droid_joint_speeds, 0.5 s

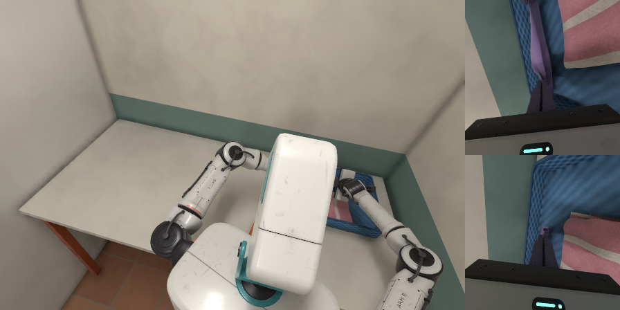R joints 96 18 -110 62 -108 34 132, 768 -76 76, 72 24 -65, -62 -21 -76, 3. L joints 105 7 -122 73 -119 64 9, 707 102 76, 72 24 -65, -62 -21 -76, 2. Torso joints 242. Base. Camera -123 -18 887, 63 36 -69, 55 -83 7

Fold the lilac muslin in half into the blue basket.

[0.03, 0.02, -0.06, 0.06, 0.21, 0.13, -0.12, 1.00, -0.03, 0.02, 0.05, 0.04, 0.15, 0.03, -0.06, 0.97, -0.001, 0.000, 0.000, 0.000]
